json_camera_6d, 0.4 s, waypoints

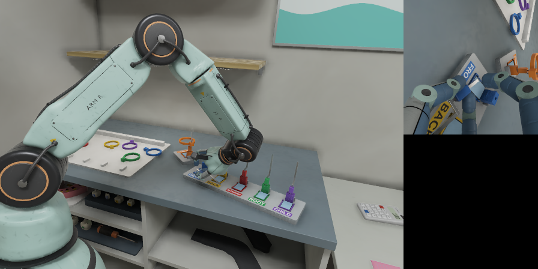R -3 124 878, -51 38 77, 38 -71 60, 20, tips 0 -16 150, 22 12 146, -12 4 145. Base. Camera 487, 4 -94 -35
{"arm": {"position": [-0.003, 0.124, 0.878], "rotation": [-0.774, -0.597, -0.213, 0.378, -0.705, 0.600], "gripper": 0.020, "thumb": [0.000, -0.016, 0.150], "index": [0.022, 0.012, 0.146], "middle": [-0.012, 0.004, 0.145]}, "base": [0.000, 0.000, 0.000]}

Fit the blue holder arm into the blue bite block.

{"arm": {"position": [-0.008, 0.101, 0.871], "rotation": [-0.908, -0.399, -0.127, 0.222, -0.717, 0.661], "gripper": 0.004, "thumb": [0.000, -0.003, 0.143], "index": [0.022, 0.012, 0.146], "middle": [-0.015, 0.010, 0.147]}, "base": [0.000, 0.000, 0.000]}
